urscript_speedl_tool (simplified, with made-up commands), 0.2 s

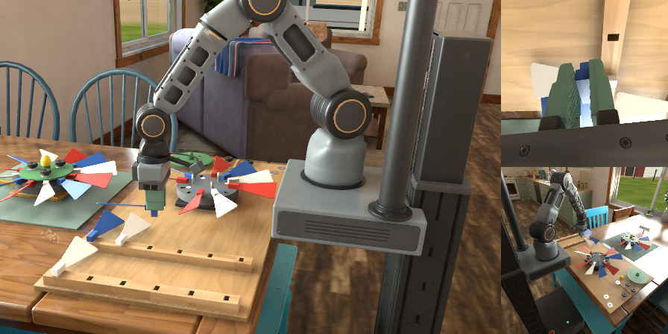R -194 465 992, 1 100 -1, -2 -1 -100, 13. Base. Camera 1353, 1 35 94, 100 -4 0

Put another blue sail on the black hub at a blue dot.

speedl(in_tool([0.123, -0.178, 0.003, 0.06, -0.03, -1.90]), a=5)
rq_move(255)
set_base([0.000, 0.000, 0.00])
